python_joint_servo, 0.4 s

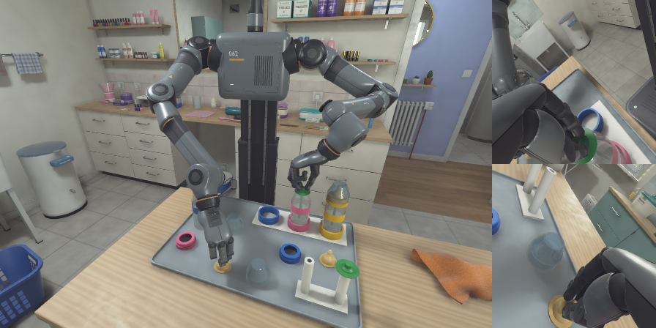R joints 59 24 -92 66 39 -28 50, 632 26 48, 0 0 -100, 82 57 0, 4, tips 16 36 124, 24 55 125, 6 58 125, -13 41 60. L joints 9 63 -23 118 94 -76 -66, 417 226 170, 0 1 -100, 17 98 1, 7, tips 17 -32 124, 24 -55 124, 6 -56 125, -13 -42 58. Torso joints 833. Camera 1073 185 550, -88 -19 -44, -21 98 0
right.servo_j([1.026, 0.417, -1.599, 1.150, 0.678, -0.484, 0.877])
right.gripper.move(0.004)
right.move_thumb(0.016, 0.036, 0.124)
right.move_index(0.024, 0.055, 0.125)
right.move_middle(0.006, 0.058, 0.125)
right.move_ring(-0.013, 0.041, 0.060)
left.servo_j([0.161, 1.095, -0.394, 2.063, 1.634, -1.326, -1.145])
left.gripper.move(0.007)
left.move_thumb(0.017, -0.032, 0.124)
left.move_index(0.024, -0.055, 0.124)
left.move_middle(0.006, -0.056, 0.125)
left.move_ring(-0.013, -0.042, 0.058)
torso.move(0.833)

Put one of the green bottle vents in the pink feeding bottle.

right.servo_j([1.027, 0.416, -1.599, 1.148, 0.680, -0.484, 0.876])
right.gripper.move(0.000)
right.move_thumb(0.017, 0.041, 0.123)
right.move_index(0.024, 0.053, 0.124)
right.move_middle(0.006, 0.055, 0.123)
left.servo_j([0.161, 1.093, -0.396, 2.060, 1.632, -1.325, -1.147])
left.gripper.move(0.006)
left.move_thumb(0.017, -0.031, 0.124)
left.move_index(0.024, -0.056, 0.124)
left.move_middle(0.006, -0.057, 0.125)
left.move_ring(-0.014, -0.042, 0.059)
